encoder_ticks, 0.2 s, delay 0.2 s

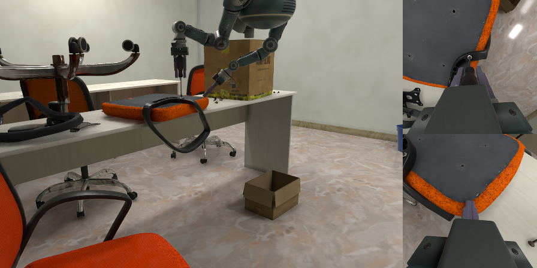R joints 6 -12 -43 56 1 -24 -8, 305 131 832, 46 53 -71, 76 -65 0, 0. L joints 30 -15 60 111 -36 -111 -120, 239 354 960, 0 0 -100, -77 -64 0, 30. Torso joints 705. Camera -1031 1351 1075, 72 -64 -25, -67 -74 -1
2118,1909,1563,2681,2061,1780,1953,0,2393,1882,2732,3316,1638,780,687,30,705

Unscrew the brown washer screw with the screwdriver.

2136,1893,1569,2624,2056,1800,1956,0,2426,1857,2766,3326,1601,807,1291,0,704
